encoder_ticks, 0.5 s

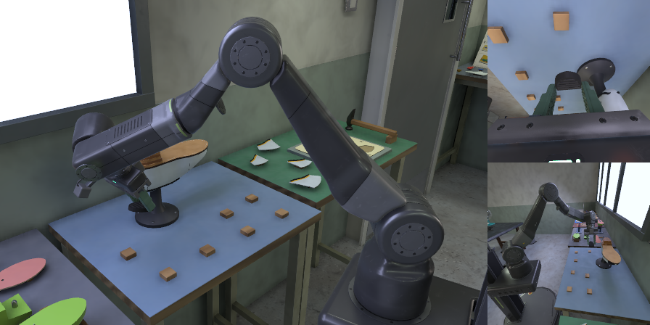R joints -27 50 67 -24 79 134, 621 115 125, -4 -47 -88, 99 -16 4, 41. Torso joints 414. Base. Camera -25 774 647, 45 -79 -42, -86 -50 2
1745,2617,2814,1774,2950,3576,41,414,0,0,2048

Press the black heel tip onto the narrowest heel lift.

1786,2599,2698,1697,3149,3500,31,414,0,0,2048
